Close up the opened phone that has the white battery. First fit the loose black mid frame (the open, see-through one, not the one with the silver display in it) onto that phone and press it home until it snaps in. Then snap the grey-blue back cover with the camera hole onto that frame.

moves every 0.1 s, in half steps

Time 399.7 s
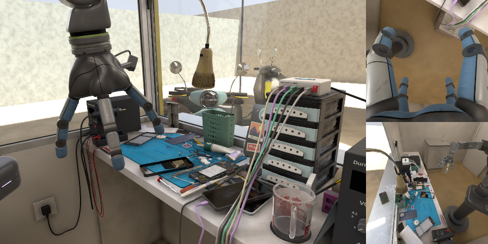C516 R467537358507599514534511406150t500414647i586500647m500586647r414500647e379473314

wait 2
R503498499499502497500
R506492497497504494500
R510486494492508489500
R515480490490512485500e483484507
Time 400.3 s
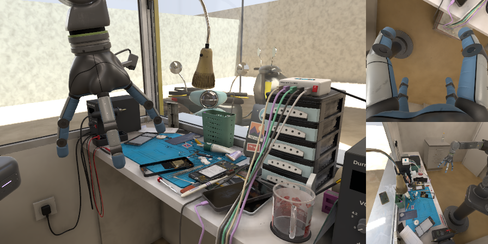C516 R468537357509599513533509406150t500414647i586500647m500586647r414500647e378472314

R517472489486514479500e479482509
R521464486484518474500e474478511
R525456486483520468500e468472517
R528448485480522465500e464466522
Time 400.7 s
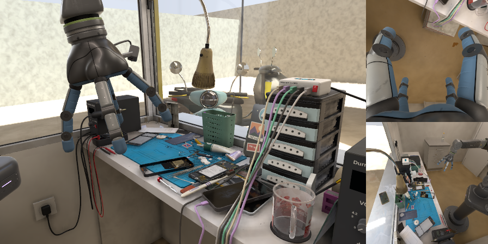C516 R472531355523597503524497403150t500414647i586500647m500586647r414500647e374469316

R531440489478522459500e460462529
R532432494479524455500e457460534
R533426502480522449500e454458539
R531420510481520447500e453456543
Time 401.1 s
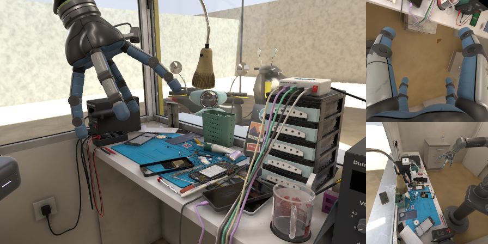C516 R477521353544589488509482402150t500414647i586500647m500586647r414500647e367463321

R529418518481518445500e453456550
R527418530482514443500
R525422543485510442500
R520428556489504444500e461458565
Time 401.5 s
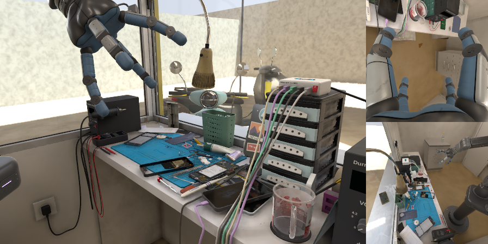C516 R482509356564573476494473404150t500414647i586500647m500586647r414500647e360456329

R517438566491500448500e465460570
R514450577494496452500e470462575
R509466586496492455500e476466576
R507480594501488460500e481470578
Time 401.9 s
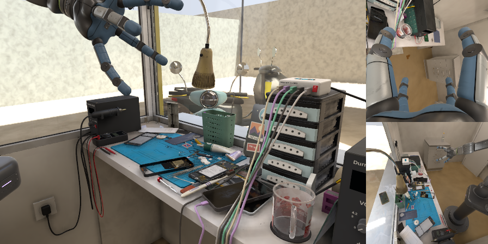C516 R486497367584548473485471405150t500414647i586500647m500586647r414500647e355449340

R503498597504486466500e488472579
R501516600506484471500e494476580
R497532600509482478500e501480580
R495548599513480484500e506484578
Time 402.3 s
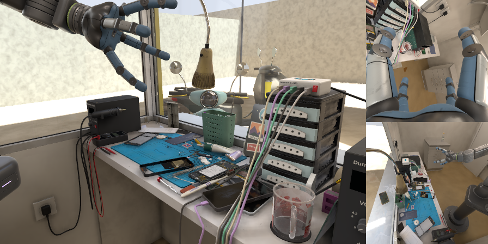C516 R486498383593533481488476404150t500414647i586500647m500586647r414500647e354445353

R493562596514480491500e510488575
R491576590518482496500e516490572
R488584584520484501500e522494570
R484592577522484505500e525496565
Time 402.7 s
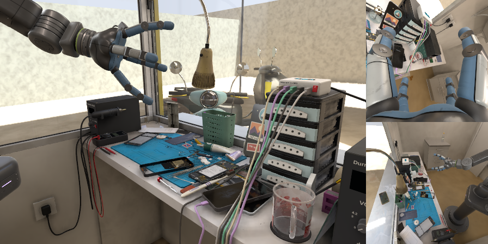C516 R485508398595530493498485401150t500414647i586500647m500586647r414500647e356443365

R482594569525486509500e526500561
R480596564527488510500
R479594557529490513500
R479594552531492514500
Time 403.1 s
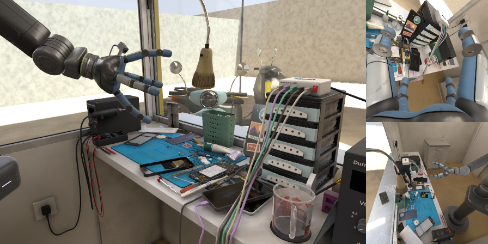C516 R482523409594535504505498400150t500414647i586500647m500586647r414500647e360444374

R478590550531494514500
R478586545532498517500
R476582542532498517500e536510535
R475578539532500517500
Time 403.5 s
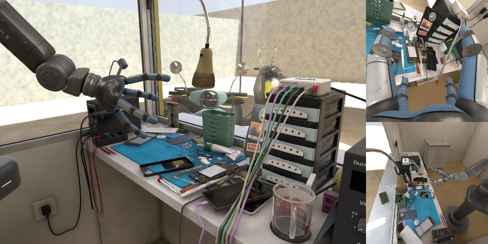C516 R478537417590541513507516401150t500414647i586500647m500586647r414500647e366445382

R474576536531500519500
R474572536531500519500
R474568532531500519500
R473564529530502520500
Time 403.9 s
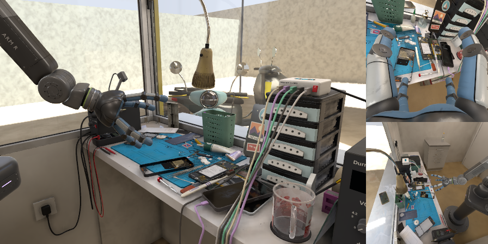C516 R474549423586547520504533406150t500414647i586500647m500586647r414500647e371447386

R473560526528502519500
R473556526526502518500
R474552523523502517500
R475546521520502517500
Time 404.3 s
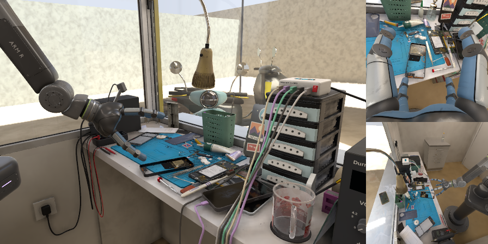C516 R470559427581552526499547411150t500414647i586500647m500586647r414500647e376448389

R477542517518502516500
R478536516517502516500
R482532513514502512500
R485524512512502511500
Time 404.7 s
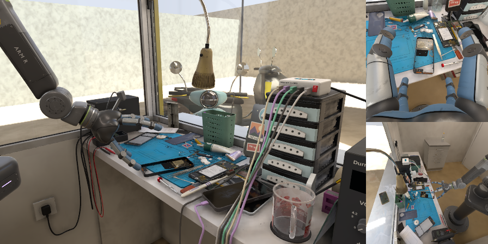C516 R466565430577556530494554416150t500414647i586500647m500586647r414500647e379450391

R488518510510502507500
R490514506
R494508503503500504500
R497504501
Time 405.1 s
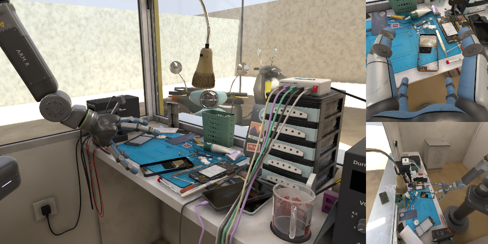C516 R465567431576557532491558419150t500414647i586500647m500586647r414500647e380450391

hold
hold
hold
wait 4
R502504501t500501500i499500500m500499500r501500500
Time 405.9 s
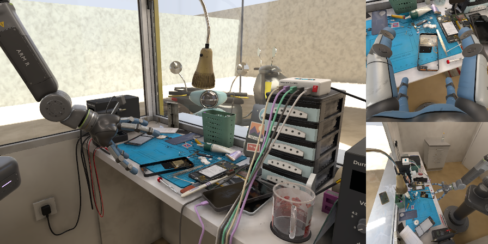C516 R465568431575558532491558419150t500414647i586500647m500586647r414500647e380450391

R504506500t500505502i492500503m500492503r508500503
R509512500500502500500t500502500i498500500m500498500r502500500
R512514499500504500500t500505502i492500503m500492503r508500503
R513518500t500518504i473500505m500473505r527500505
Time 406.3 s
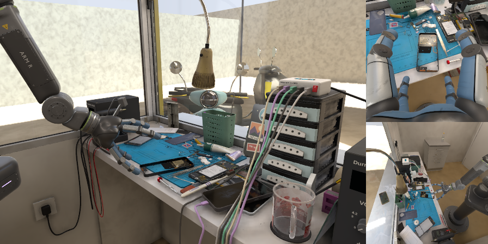C516 R466569431575558532490558419147t500418648i581500648m500581648r419500648e382451392

R513520500500504500500t500502499i499500498m500499498r501500498
R517524502t500497497i506500496m500506496r494500496
R520530504t500495496i510500495m500510495r490500495
R528530508500502500500t500502500i499500500m500499500r501500500
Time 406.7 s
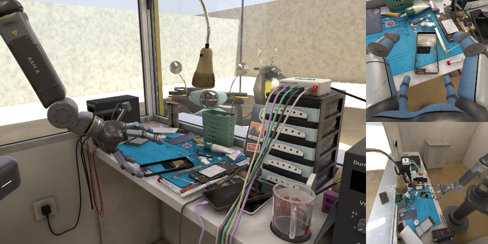C516 R469573432576558530489558419138t500422647i576500647m500576647r424500647e386454395

R532524512t500515502i480500502m500480502r520500502
R532516512t500502499i499500499m500499499r501500499
R527508512t500498499
R519504508
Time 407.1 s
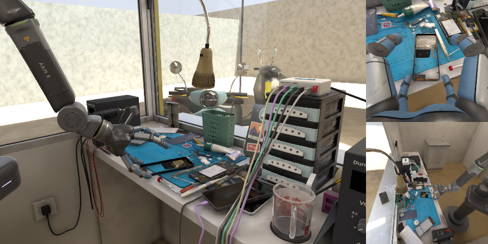C516 R474576433576558530488558419130t500426647i572500647m500572647r428500647e390457397

hold
Ri502500500m500502500r498500500
hold
Rr498500500
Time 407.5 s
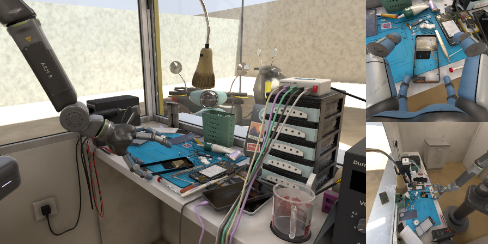C516 R474576434576558530488558419134t500425647i575500647m500575647r426500647e391457397

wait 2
R500502500t500502500i498500500m500498500r500501500
R498504499t500504500i494500501m500494501r505500501
R497506501
R496506498t500503500i495500501m500495501r505500501
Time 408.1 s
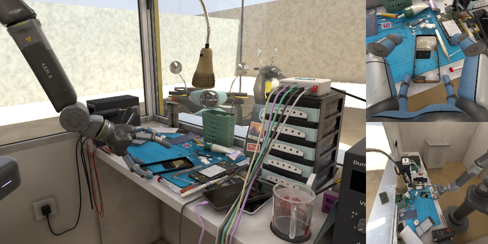C516 R474576434576558530488558419126t500428647i571500647m500571647r429500647e391457398

R496506500t500502500r504500500
R496506498t500502500i498500500m500498500
R496506498t500502500i498500500m500498500r503501500
R496506498t500503500i497500500m500497500r502501500
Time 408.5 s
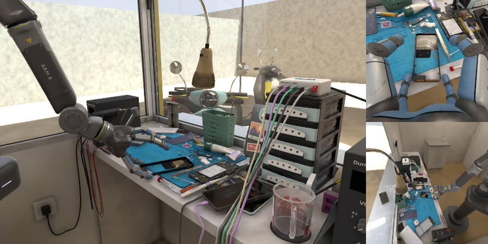C516 R474577434576558530488558419121t500431647i568500648m500568648r433499647e392458398

R496506498t500503500i497500500m500497500r503501500
R496506498t500503500i497500500m500497500
R496506498t500503500i497500500m500497500r503502500
Ri497500500m500497500r503502500
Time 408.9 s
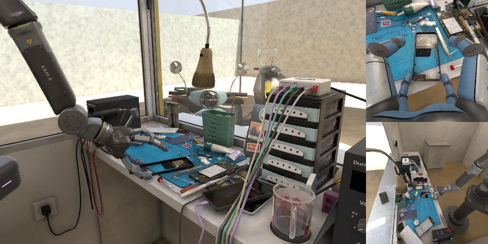C516 R473578433576558530488558419114t500435647i565500648m500565648r437497647e392458398

R498504499t500503500i497500500m500497500
Rt500503500i497500500m500497500r503503500
Rt500503500i497500500m500496500
Rt500503500i497500500r503503500
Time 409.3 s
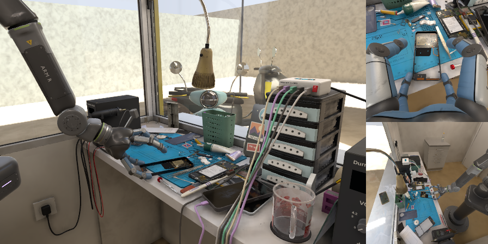C516 R473578433576558530488558419108t500438647i561500647m501563647r439497647e392458398

Ri497500500m499496500r504503500
hold
Rt500498500i502500499m499500499r498503500
R500494500r498504499
R502484501501500498500m498500499r497504499
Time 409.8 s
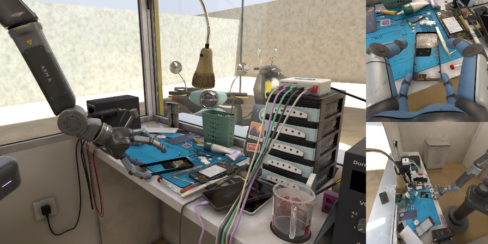C516 R473578433576558530488558419108t500438647i561500647m501563646r438499647e392458398

R504466502503500495500r498504500
R507442504506500489500
R513420505506500485500r501502500
R523402508507500483500m499498500
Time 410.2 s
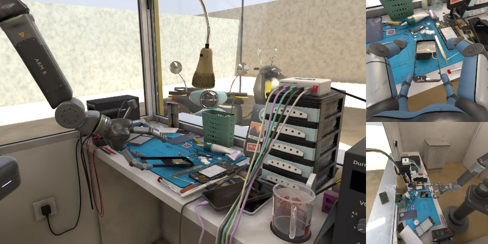C516 R474569434579552531491560421109t500438647i562500647m500563646r436501646e388455396

R535396514r503501500
R551396520502500496500m498497500
R564400525496500507500r503501500
R572406527493500517500m498497501r504501500
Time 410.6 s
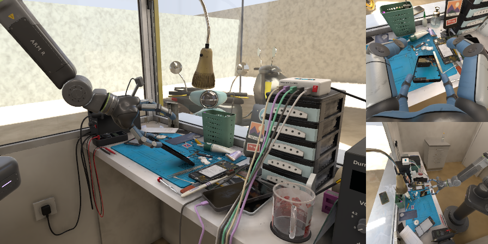C516 R482553437580551531492560421109t500438647i562500647m500563646r436501646e381450390

R567420526488498523500r504500500
R557436525484496526500r504500500
R548448525484494526500m499496500
R535456532475482518500r504501501
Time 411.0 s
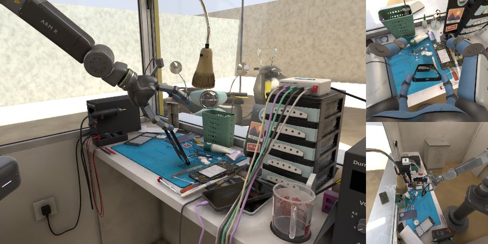C516 R491543440572564528486552416108t500438647i562500647m500563647r437500646e378450393

R525464538461464509500
R509476543446444494500r504502501
R494492542435428482500r504502500
R479506541431418473500r504502500
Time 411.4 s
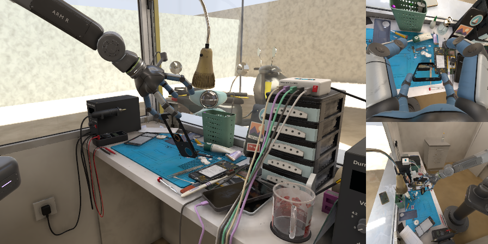C516 R492540447565570529514526404108t500438647i562500647m501562647r438499647e377452398

R470514536428412469500
R464518531429410467500m498497500r504502500
R462520525428408465500
R463524519429408463500r504503500
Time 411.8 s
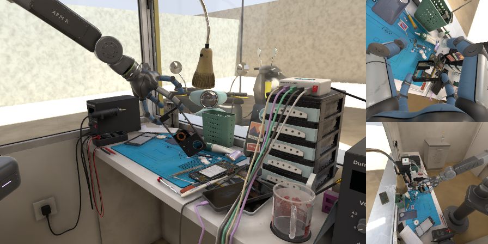C516 R487543452563571532560483421108t500438647i562500647m501562646r438499647e378451396

R462528512429408463500m497496500
R466528505430408461500
R468528497431408459500
R473528490432408457500
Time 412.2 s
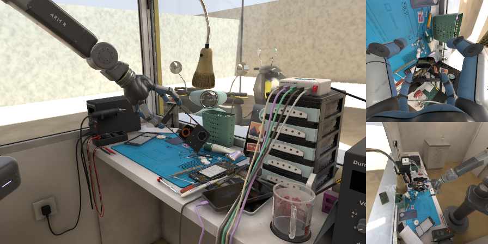C516 R482547453561571536579446472108t500438647i562500647m500562646r438499647e380450391

R476528485432408457500
R483526480432408457500
R488524476435408457500
R496520473436408455500r504504500
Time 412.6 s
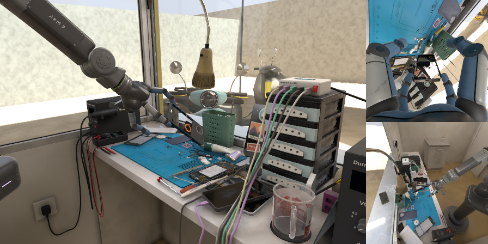C516 R479551450558571540563430533108t500438647i562500647m500562646r438499647e383450385

R500518470436408455500
R508514472437410453500
R512510473441412453500m496496501
R515506476449424460500
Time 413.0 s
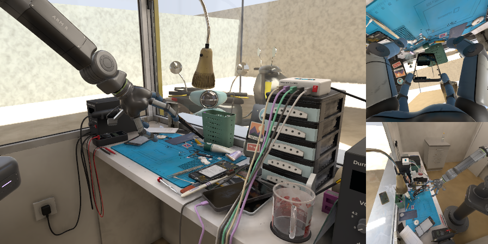C516 R479553446555571544523436574108t500438647i562500647m500563647r438500647e388451376

R515504481460442468500r503504500
R510500489475462478500
Rm497495500
Rr504503500
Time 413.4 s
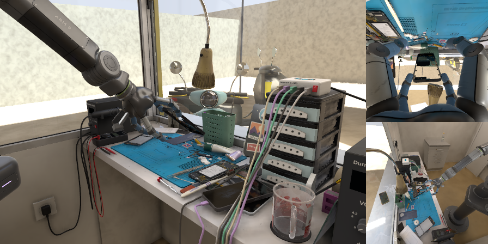C516 R481554444554571546493450586109t500438647i562500647m500563647r438500647e391453370

R501500498498498499500m497494500
hold
hold
hold
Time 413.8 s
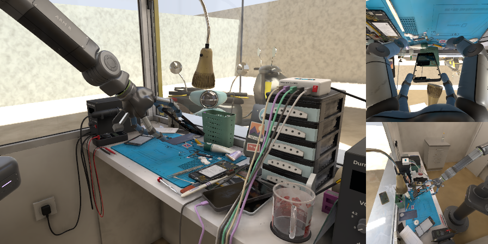C516 R481554443554571546492450586108t500438647i562500647m500562647r437500646e392453369

Rm496495499
R496502498r505503500
R492506494
R486514488
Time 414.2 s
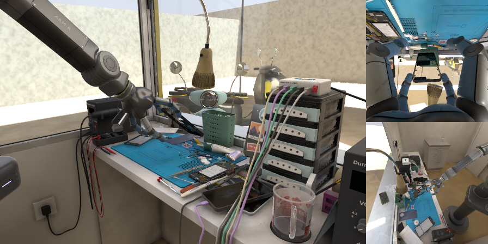C516 R481554443554571546492450586108t500438647i562500647m500562646r437500646e391453370

R480520483
R474526480
R472526476
R470528475m496495501
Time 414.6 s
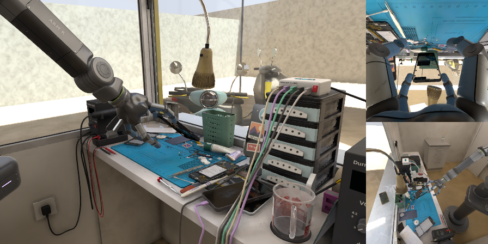C516 R477558440554571546492450586108t500438647i562500647m500562646r437500646e388451373

R471528473r506503500
R471530473
R469530473
R464532470499500502500
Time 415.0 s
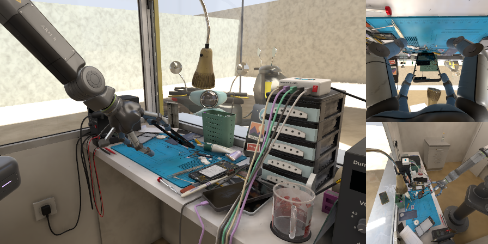C516 R472563435554571546492450586108t500438647i562500647m500562647r438500646e386450376

R460536468495500504500r505504501
R456540463489500512500
R452542461484500518500
R459538467481500524500r506504500
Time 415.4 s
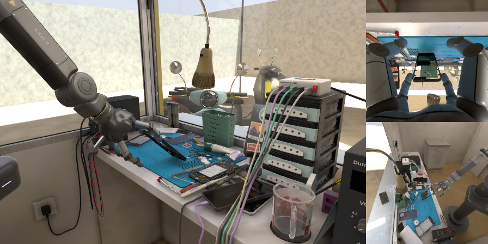C516 R465569430549577542495455589108t500438647i562500647m500562647r438500647e385450375

R470528475482500522500
R482518482483500520500m497494500
R488512485484500518500
R489510487484500518500
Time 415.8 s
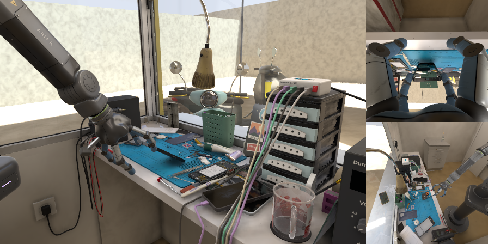C516 R461573426540586534500463593108t500438647i562500647m500562647r438500647e390452363

R485516485481500524500
R480528483471500534500
R478540482463500544500
R478548486459500548500
